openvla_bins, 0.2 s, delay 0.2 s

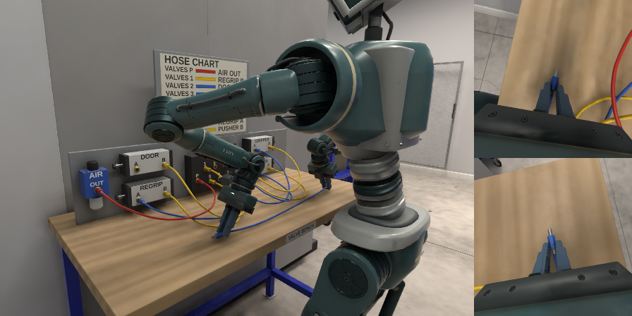R 385 119 1242, 34 78 53, 72 14 -68, 13. L -37 206 817, -39 91 -13, -65 -17 74, 13. Base. Camera 397, 1 -98 -21

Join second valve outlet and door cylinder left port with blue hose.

108 97 116 128 107 124 1 115 96 125 128 149 132 0 128 128 128
